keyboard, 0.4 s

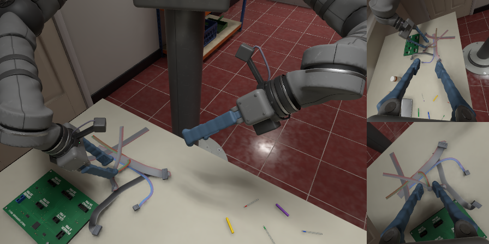R -203 545 376, 35 90 25, 44 8 -89, 27. L 28 374 337, -73 66 15, 56 47 68, 44. Camera 593, -1 71 70, 100 1 0

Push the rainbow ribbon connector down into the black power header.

R> f23 k2 e2 l1 x3
